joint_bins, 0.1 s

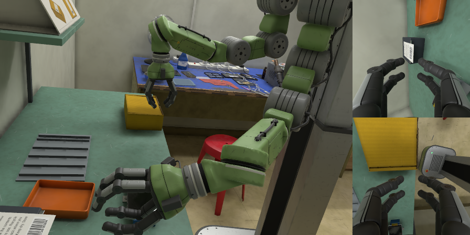R joints -24 -7 73 41 60 -144 -110, 470 -10 963, -9 2 -100, -98 -20 9, 29, tips 19 -22 146, 18 23 147, -18 22 146, -18 -23 147. L joints 58 -5 50 47 78 -68 -52, 538 589 970, 90 8 -42, -42 -4 -91, 27, tips 19 22 147, 18 -22 146, -18 -22 146, -18 22 146. Torso joints 779. Base. Camera 464 1024 1336, -5 -92 -38, -99 0 13

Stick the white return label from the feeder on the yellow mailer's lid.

128 128 128 128 128 128 128 60 128 128 128 128 128 128 128 128 128 128 128 128 124 136 120 123 127 135 122 56 128 128 128 128 128 128 128 128 128 128 128 128 128 128 128 128
